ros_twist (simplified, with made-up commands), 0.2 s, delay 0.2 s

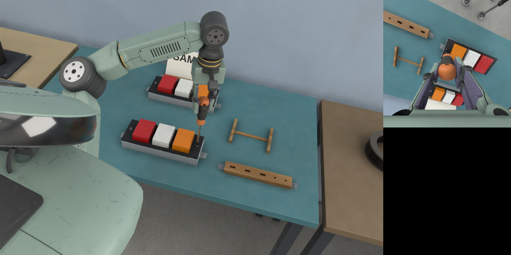R 685 -95 221, 0 0 -100, -54 84 0, 31. Base. Camera -64 -344 894, 67 25 -70, 43 -90 10

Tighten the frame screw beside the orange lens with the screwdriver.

twist: {linear: {x: 0.000, y: -0.011, z: 0.000}, angular: {x: -0.03, y: -0.02, z: -2.17}}
gripper: {position: 0.000}
cmd_vel: {linear: {x: 0.000, y: 0.000}, angular: {z: 0.00}}
